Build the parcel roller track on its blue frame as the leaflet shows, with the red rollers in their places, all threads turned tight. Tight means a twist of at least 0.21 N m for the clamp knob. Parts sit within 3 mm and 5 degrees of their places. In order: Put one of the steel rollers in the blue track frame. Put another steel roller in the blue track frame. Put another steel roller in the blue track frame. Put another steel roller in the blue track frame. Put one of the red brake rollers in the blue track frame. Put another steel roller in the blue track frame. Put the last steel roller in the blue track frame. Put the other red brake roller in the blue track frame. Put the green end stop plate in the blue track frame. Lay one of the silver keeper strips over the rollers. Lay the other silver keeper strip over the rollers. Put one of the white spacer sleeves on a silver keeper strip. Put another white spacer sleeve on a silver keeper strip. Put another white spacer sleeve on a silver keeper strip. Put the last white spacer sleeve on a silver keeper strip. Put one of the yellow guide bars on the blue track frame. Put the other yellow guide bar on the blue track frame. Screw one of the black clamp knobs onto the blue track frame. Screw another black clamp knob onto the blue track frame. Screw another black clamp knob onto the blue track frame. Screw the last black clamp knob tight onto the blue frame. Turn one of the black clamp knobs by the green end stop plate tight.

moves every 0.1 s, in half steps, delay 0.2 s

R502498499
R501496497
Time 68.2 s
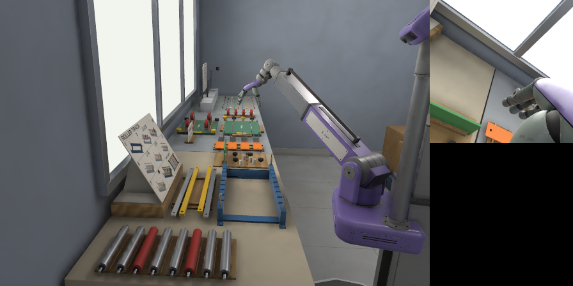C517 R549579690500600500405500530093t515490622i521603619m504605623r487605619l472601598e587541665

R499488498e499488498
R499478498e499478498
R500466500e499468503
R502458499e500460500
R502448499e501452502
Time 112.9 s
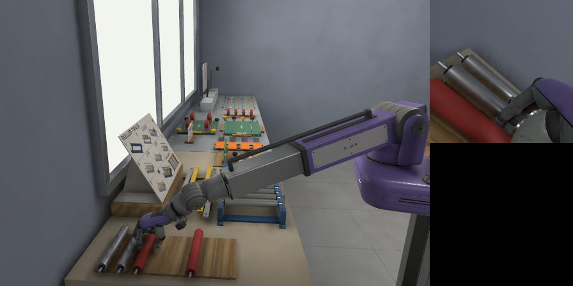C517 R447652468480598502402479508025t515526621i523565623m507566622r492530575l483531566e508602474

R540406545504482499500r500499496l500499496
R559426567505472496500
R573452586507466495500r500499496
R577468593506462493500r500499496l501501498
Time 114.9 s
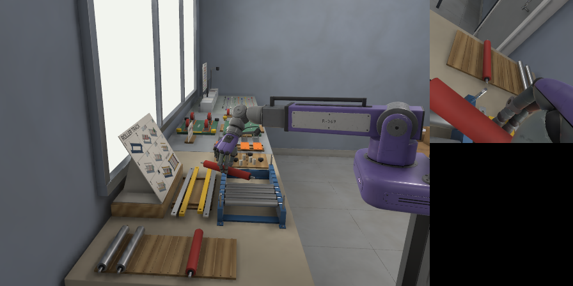C517 R514617547493600500452497413025t515526622i523565623m506566622r492528565l483531556e550566560

R579502592502460493500
R572536584501464491500
R557570568501472491500
R538594545500482496500
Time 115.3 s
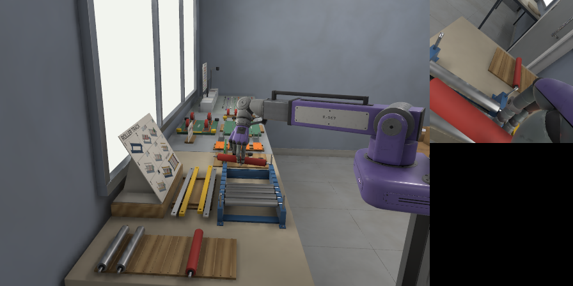C517 R531615566496600500477499403024t515526622i523565623m506566622r492528565l483531556e555564578

R521594522501490497500
R508570510
R503540503
R502516499
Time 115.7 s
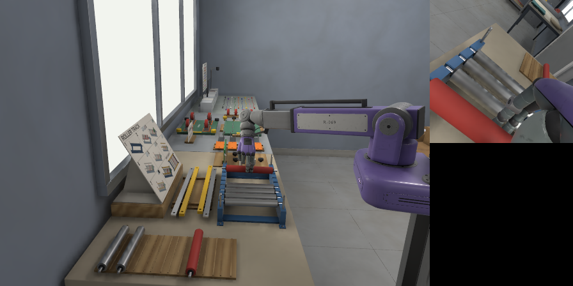C517 R539632576499600499491499400025t515526622i523565623m506566622r492528565l483531556e557578587

R502502499
hold
hold
hold
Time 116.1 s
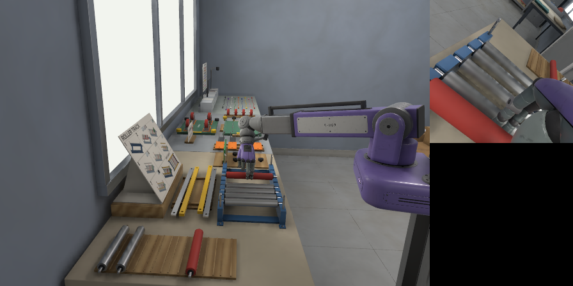C517 R539637576499600500492500400025t515526622i523565623m506566622r492528565l483531556e557583588

hold
R501498497
hold
hold
Ri498486497m500491497r500501498
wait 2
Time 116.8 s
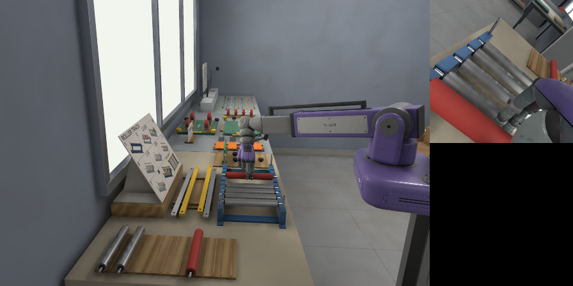C517 R539637576499600500492500400025t515526622i523565623m506566622r492528565l483531556e557583587

R502516499499500498500
R502532499501500497500t503518494i499489497m499492497
R502536499t501506498i500496499m500497499r500500499
R502526499t500499500i500501500m500501500r500500501
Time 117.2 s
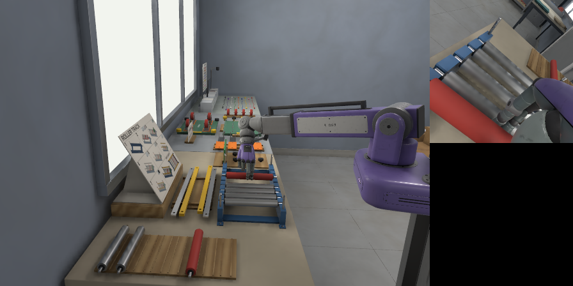C517 R539638576500600500492500400025t515526622i523566623m507566623r492529564l483531556e557584587

R502514499r500500501
Ri499501500m500501500r500500499
Rt500500499i500501500m500502500r500500499
Rt500498500i500503500m500504500r499500500
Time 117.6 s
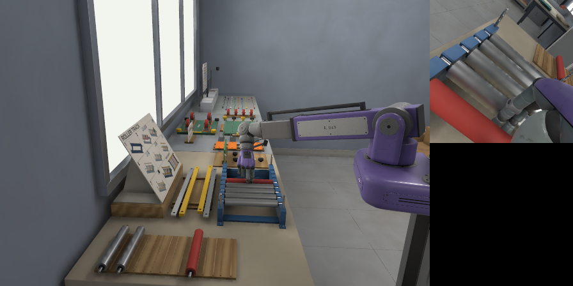C517 R540645576501600500492500400028t515524622i523567623m507566623r493528565l483531556e556589587

Rt500496500i500507500m500508500r500500503l500500502
Ri500506499m500509500r499501506l499500508
Rt500499500i500503500m500509501l500499508
Rt500501500m500509502r499503506l499500506
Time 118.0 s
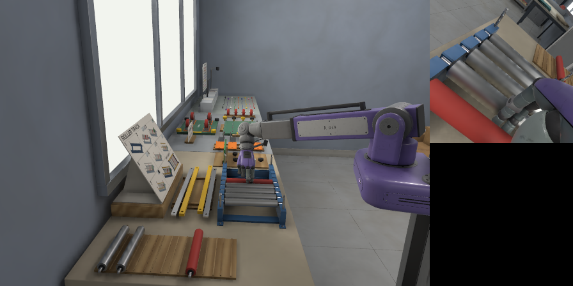C517 R540644576500600500492500400032t515522622i523570623m506568622r492528565l483531556e556589587

R499496498i501500500m500510502r500502505l500500506
R499478496r500502504
R494458489500502500500t500501500m500509502l500500504
R474442469500512500500r500500502l500501502
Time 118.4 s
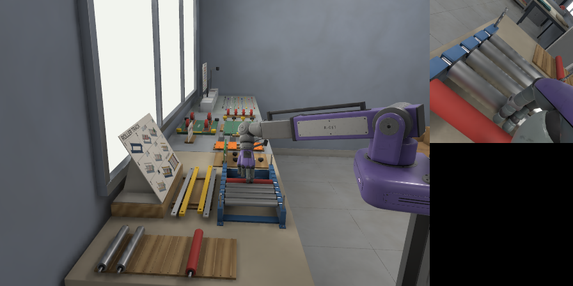C517 R540644576500600500492500400036t515521622i523573623m506571622r492531573l482531565e556588588

R451442450500522500500m500501501l500501502
R432464427500530500500m500495500r500500501l500501502
R422488416500536500500m500494499r500500501l500501502
R415502410501538502500
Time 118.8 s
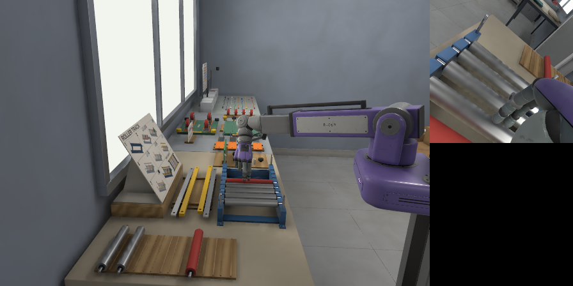C517 R534634570501600500484500401039t515522622i524573623m506579624r492531577l482531569e554580583

R413506411499538503500
R413506409499538503500
R414504408499538503500
R414504408499538503500
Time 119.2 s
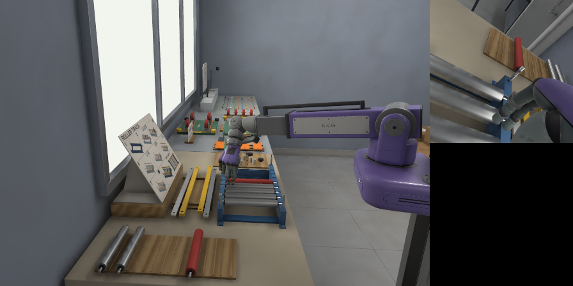C517 R517633553501600500460501408036t515522622i524573623m506574623r492532578l482532570e546579567

R414504408499540503500
R415506410501540502500
R415504410501540502500
R413504409500538504500
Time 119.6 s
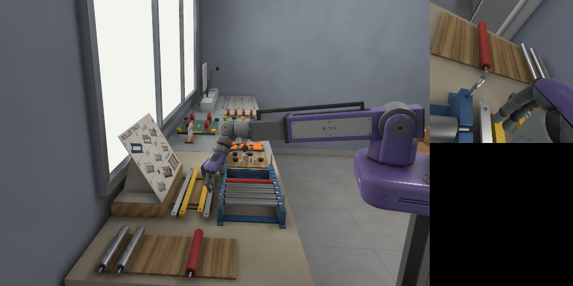C517 R500634535502600500437501422036t515522622i524573623m506573623r492532578l482532570e537580549

R413504409500538504500
R413506409499538503500
R413504409501540502500
R413504409501540504500
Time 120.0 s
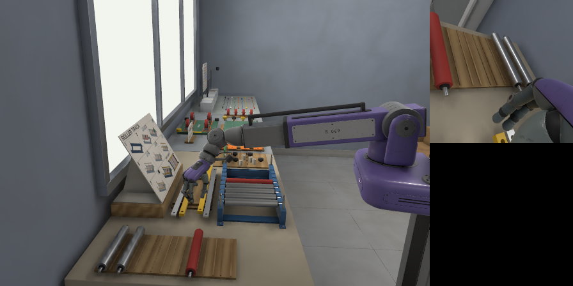C517 R482635516501600500419501442036t515522622i524573623m506573623r492532578l482532570e526581531

R414504408501538504500
R414504408499538503500
R413504411499538503500
R413504411501538502500
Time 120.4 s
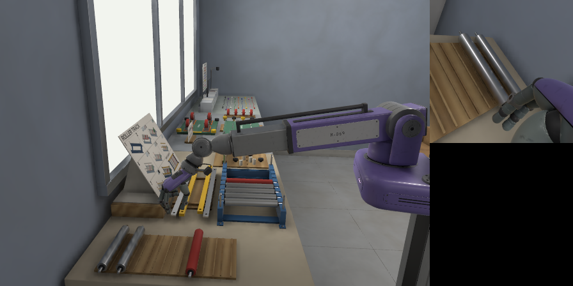C517 R464637498501600500406501466036t515522622i524573623m506573623r492532578l482532570e513582510

R413504411501538502500
R418502413501538502500
R426506423501534504500
R451516450501522504500
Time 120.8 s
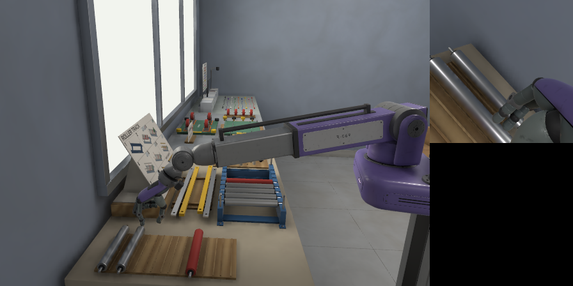C517 R446638480501600500400501491036t515522622i524573623m506573623r492532578l482532570e498583489

R476526477501510502500
R494518496
R500506500
hold
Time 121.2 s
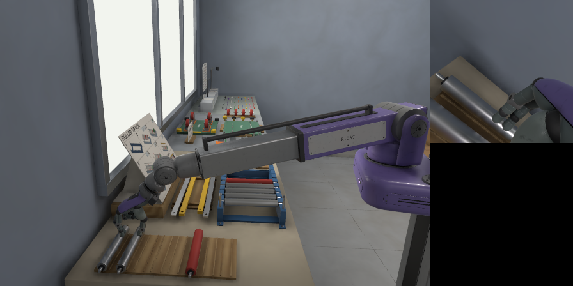C517 R435641469501600500400501508036t515522622i524573623m506573623r492532578l482532570e488586475

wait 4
R503496503
hold
hold
hold
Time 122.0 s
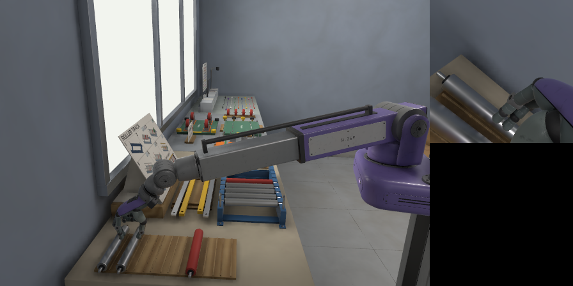C517 R435642468500600500400500508036t515522622i524573623m506573623r492532578l482532570e488588475

R501510502
R501524504
R501538504
R503544503t500501500m500499500
R503540501t500504500i500496500m500495500
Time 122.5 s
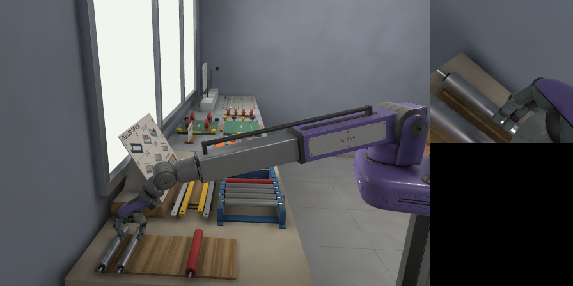C517 R435645469500600500400500508036t515522622i524573623m506573623r492532578l482532570e488590475

R503526501t500508500i500493500m500492500
R503512501t500509500i500490500
R503502501t500505499i499500500m500499499r500499499l501500500
Rt501513496i499497499m500496498r500499496l501500497
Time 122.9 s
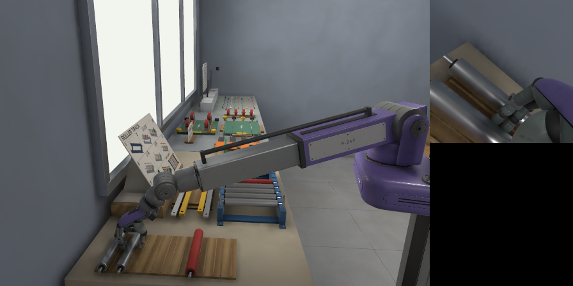C517 R435653469500600500400500508029t515525622i524569623m506569623r492532578l482532570e487597475

Rt502521492i498493498m499491496l502499496
Rt502521492i499490497m499490496r500499496
R501486502t502522492i499487497m499487496r500499496l502499496
R503466501r500499496l501499496
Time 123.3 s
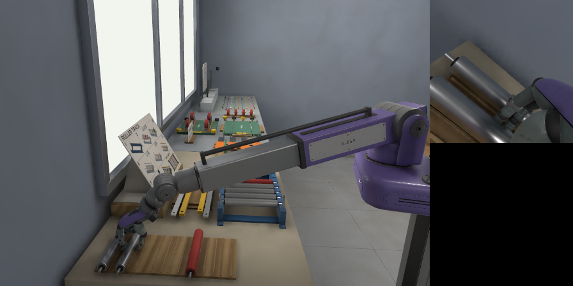C517 R435653469500600500400500508025t515528621i524569623m506568622r492531576l482532568e487597475

R507434508500498500500r500499496l501499496
R517404517500494500500r500499496l501499496
R530394536498488501500r500499496l501500497
R551406556500480500500r500499496
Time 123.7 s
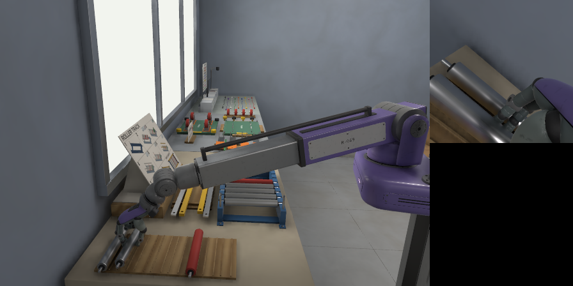C517 R435647469500600500400500508024t515528622i524568623m506568623r492530572l483530563e488592476

R567434575500472500500r500499496l500501498
R579460590500466500500
R583478595500464500500r500500496l500501498
R585488596500464500500
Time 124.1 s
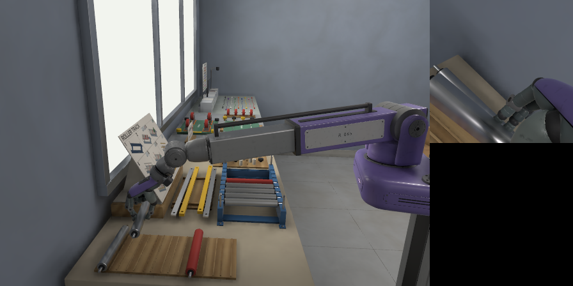C517 R444630479500600500400500495024t515528622i524568623m506567623r492528568l484530559e497577488

R586490598500464500500
R586490598499464498500
R585490596499464498500
R586490598499464498500
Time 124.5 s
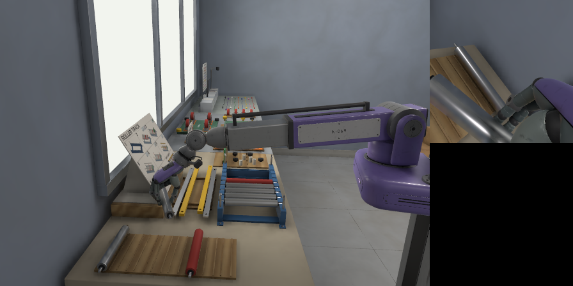C517 R461627498499600500405499470024t515528622i524567623m506567623r492528565l483531557e512574509

R585490596499464498500
R586490598499464498500
R586490598499464498500
R583490597500464500500
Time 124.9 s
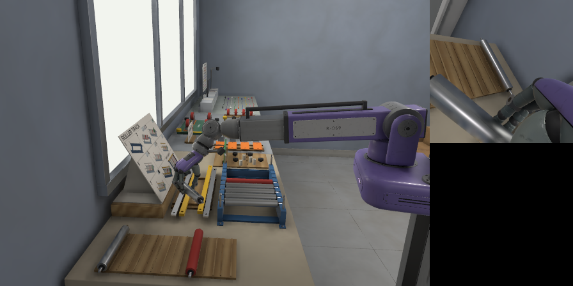C517 R478625517499600500415499447024t515528622i524567623m506567623r492528565l483531557e525572530

R583492597500464500500
R586492598501464497500
R586492598501464497500
R585490596501464497500
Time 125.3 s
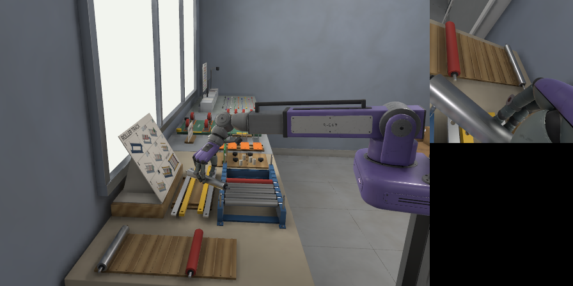C517 R495623537498600500431499428024t515528622i524567623m506567623r492528565l483531557e536571550

R585490596499462498500
R583490597501462497500
R584492599501464497500
R583492597500464496500
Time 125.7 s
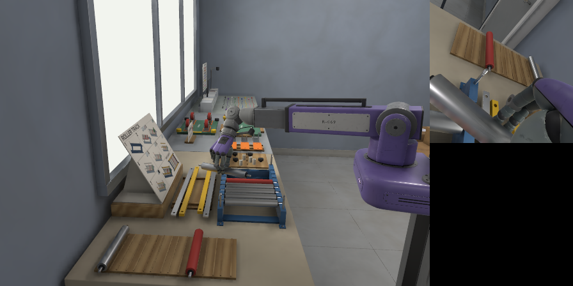C517 R512622556498600500451499413024t515528622i524567623m506567623r492528565l483531557e545570569

R585498596500464496500
R583508595501464497500
R571534582501470497500
R552568560501478497500
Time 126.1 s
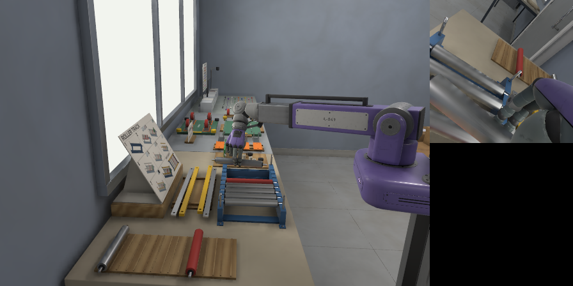C517 R529621575499600500475499403024t515528622i524567623m506567623r492528565l483531557e552569587

R532582535501486497500
R514570516
R507544506
R503518501
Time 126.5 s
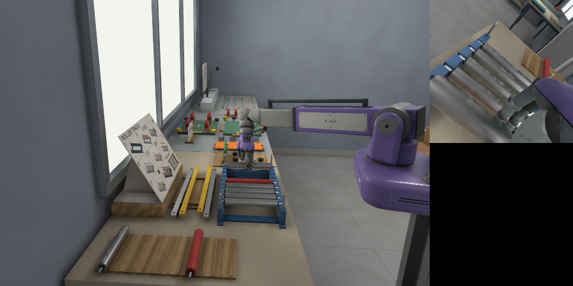C517 R540632588499600499491499400024t515528622i524567623m506567623r492528565l483531557e557578598

hold
hold
hold
hold
R501498497
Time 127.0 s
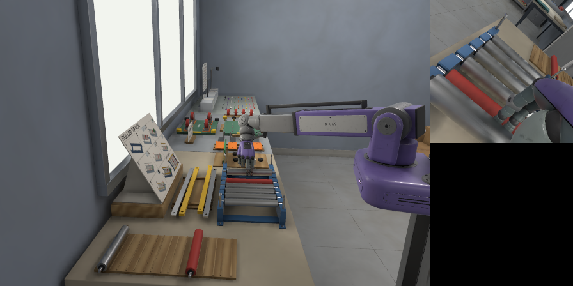C517 R541638589500600500492500400024t515528622i524567623m506567623r492528565l483531557e557583599

hold
hold
hold
R501516497499498503500
R501532497500498506500t501517494i498491498m500491497
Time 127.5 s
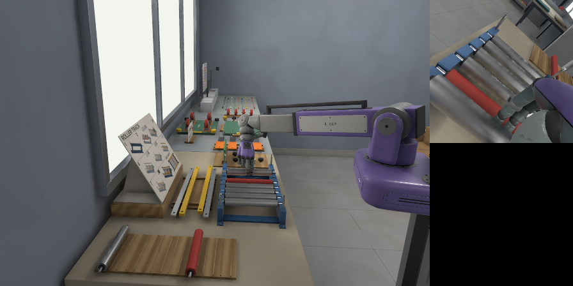C517 R540638588500600500492500400024t515528622i524567623m506567623r492528565l483531557e557583599

R502536499t500506498i499497499m500497499
R502526499t500499500i500501500m500501500r500500499
R502512499r500500499
Ri501501500m500501500r499500500
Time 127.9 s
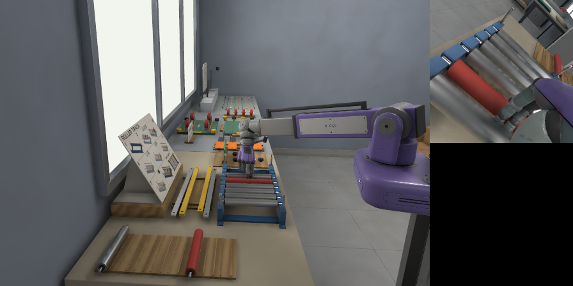C517 R540644588497600500493500400026t515527622i523568623m506568623r492528565l483531557e557588598

Rt500500499i500501500m500502500r499500500
Rt500498500i500503500m500504500r501500500
Rt500497500i500503500m500506500r501500500
Rm500507500
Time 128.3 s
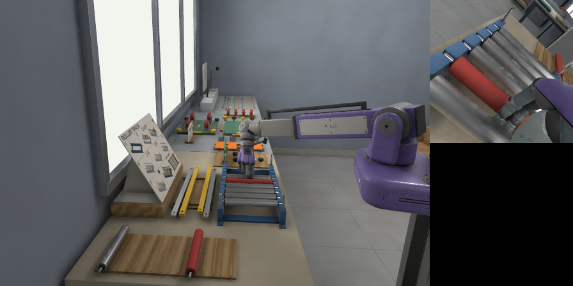C517 R540645588497600500493500400028t515525622i524569623m506568622r492528565l483531557e557589599

Ri500499500m500507501
Ri500499500m500507501
R501492497m500508502
R499472496
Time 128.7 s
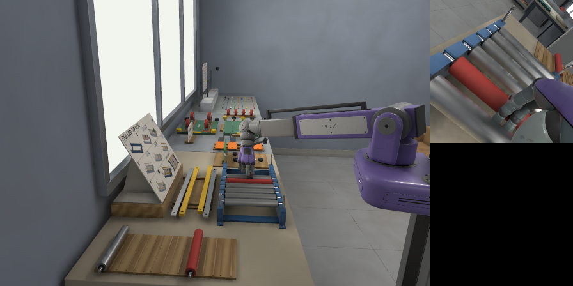C517 R541645588497600500493500400033t515523622i524571623m505570621r493528565l483531557e557589599

R488452485500504500500m500508502
R465438464500512500500
R443446440501522502500t500499500i500501500m500498500r499500503l500500505
R424470424499530503500m501495499r499499505l499500505
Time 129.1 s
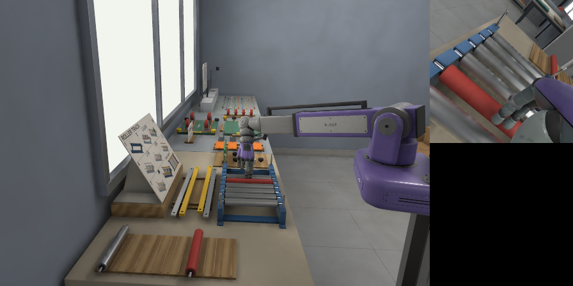C517 R539638586497600500491500400037t515523622i524571623m506578623r493528565l483531557e557585598

R416494412499534503500r499502508l499501510
R410504408499536503500i500501500r499501506l499500505
R409504406497536503500
R410504408497536503500r500501503l500501502
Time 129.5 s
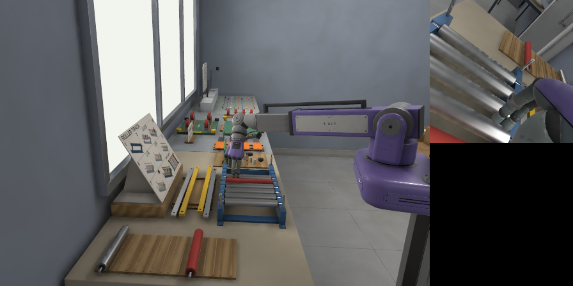C517 R523633571497600501470500404036t515522622i524572623m506574623r492529572l482531564e550579585

R410504408498536505500r500502504l500501505
R410504408498536505500l500501505
R410504408498536505500
R410504408498536505500
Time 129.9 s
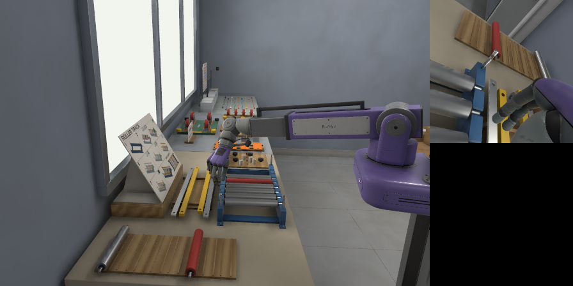C517 R504634552496600501448498415036t515522622i524573623m507573623r492531577l482532568e541580568

R410504408498534505500
R410502408498534505500
R410502408498536505500
R410502408498536505500
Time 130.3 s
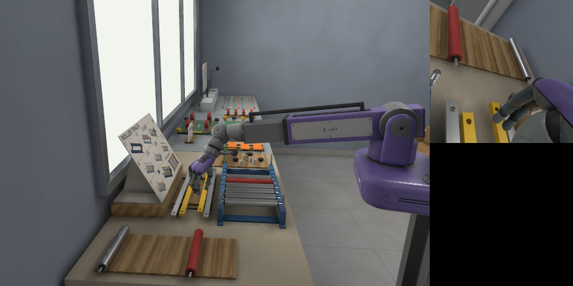C517 R486635534495600501429497430036t515522622i524573623m507573623r492531578l482532570e531582550

R408504408498536505500
R409504410497536503500
R410504408497536503500
R410502408498536505500
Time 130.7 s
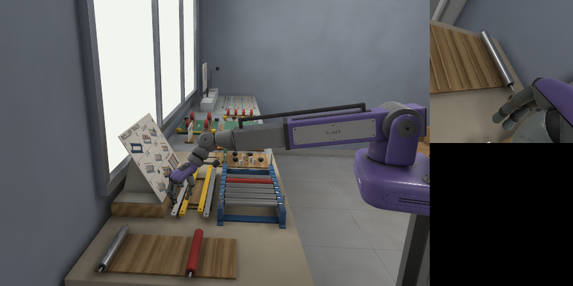C517 R467636515493600501414495449036t515522622i524573623m507573623r492531578l482532570e519583530

R410502408498536505500
R408502408498534505500
R408502408498534505500
R408502408498536505500
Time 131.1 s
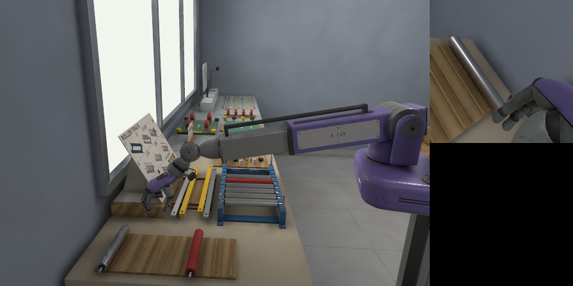C517 R449637497493600501404493472036t515522622i524573623m507573623r492531578l482532570e505585510

R411502410497536503500
R415502414497534503500
R428506427498528505500
R455520453500518504500
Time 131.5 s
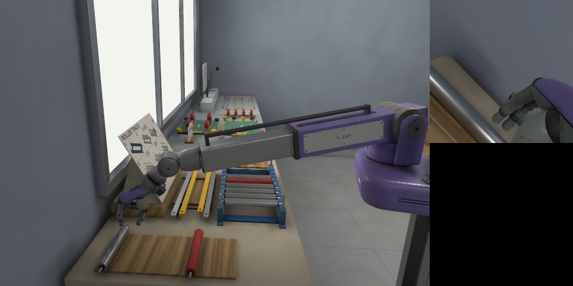C517 R430638478491600501400491496036t515522622i524573623m507573623r492531578l482532570e489586489

R480526480
hold
R500502500500502500500
hold
